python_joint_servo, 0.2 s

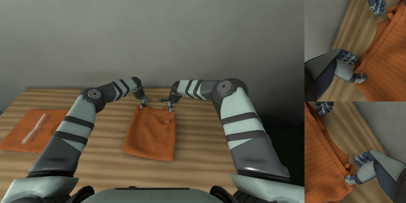R joints 101 9 41 71 40 -9 -20, 573 -120 36, -35 1 -94, 94 -2 -35, 49, tips 13 9 104, 17 70 105, 3 70 105, -11 70 102. L joints 91 4 57 51 49 -12 -55, 596 62 38, -32 12 -94, -87 34 34, 48, tips 12 -9 104, 18 -70 105, 3 -70 105, -11 -70 102. Torso joints 761. Base. Head 0 52. Camera 132 0 687, 61 0 -79, 0 -100 0
right.servo_j([1.765, 0.160, 0.712, 1.244, 0.705, -0.151, -0.352])
right.gripper.move(0.049)
right.move_thumb(0.013, 0.009, 0.104)
right.move_index(0.017, 0.070, 0.105)
right.move_middle(0.003, 0.070, 0.105)
right.move_ring(-0.011, 0.070, 0.102)
left.servo_j([1.594, 0.063, 0.999, 0.898, 0.855, -0.203, -0.953])
left.gripper.move(0.048)
left.move_thumb(0.012, -0.009, 0.104)
left.move_index(0.018, -0.070, 0.105)
left.move_middle(0.003, -0.070, 0.105)
left.move_ring(-0.011, -0.070, 0.102)
torso.move(0.761)
base.move(0.000, 0.000, 0.000)
head.move(-0.001, 0.906)

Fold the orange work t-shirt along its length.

right.servo_j([1.784, 0.177, 0.726, 1.262, 0.723, -0.152, -0.361])
left.servo_j([1.612, 0.062, 0.998, 0.893, 0.865, -0.221, -0.956])
left.move_thumb(0.012, -0.008, 0.104)
head.move(0.002, 0.907)
